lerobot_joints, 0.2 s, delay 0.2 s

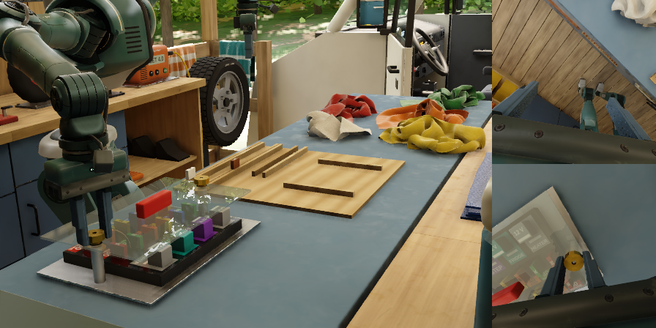R joints 54 100 -79 55 -70 74 -4, 202 -765 87, 0 0 -100, -69 -72 0, 28. L joints -30 125 31 109 118 -77 34, 411 326 233, 0 0 -100, 0 -100 0, 110. Torso joints 432. Base. Camera 468 -1590 435, -4 96 -29, 100 3 -3
{"right_j1.pos": 53.5, "right_j2.pos": 100.4, "right_j3.pos": -79.1, "right_j4.pos": 54.7, "right_j5.pos": -69.7, "right_j6.pos": 73.9, "right_j7.pos": -4.3, "right_grip.pos": 26, "left_j1.pos": -29.8, "left_j2.pos": 125.3, "left_j3.pos": 30.6, "left_j4.pos": 109.4, "left_j5.pos": 117.5, "left_j6.pos": -76.7, "left_j7.pos": 34.3, "left_grip.pos": 100, "t1.pos": 432.4, "forward.pos": 0.0, "left.pos": 0.0, "turn_left.pos": 0.0}

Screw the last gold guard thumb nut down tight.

{"right_j1.pos": 55.1, "right_j2.pos": 100.1, "right_j3.pos": -80.1, "right_j4.pos": 54.4, "right_j5.pos": -70.6, "right_j6.pos": 73.7, "right_j7.pos": 47.7, "right_grip.pos": 20, "left_j1.pos": -30.0, "left_j2.pos": 125.3, "left_j3.pos": 30.6, "left_j4.pos": 109.4, "left_j5.pos": 117.5, "left_j6.pos": -76.5, "left_j7.pos": 34.4, "left_grip.pos": 100, "t1.pos": 433.2, "forward.pos": -0.1, "left.pos": 0.2, "turn_left.pos": 0.0}
